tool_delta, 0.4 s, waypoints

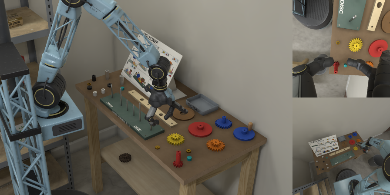R 66 1158 1657, 5 100 4, 77 -7 64, 34, tips 0 -32 157, 30 121 160, 0 26 160, -30 121 160. Base. Camera 1321, 0 53 85, 100 0 0

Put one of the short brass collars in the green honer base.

R509489569498496555496t500504501i500505496m500500500r500505496 B500500500
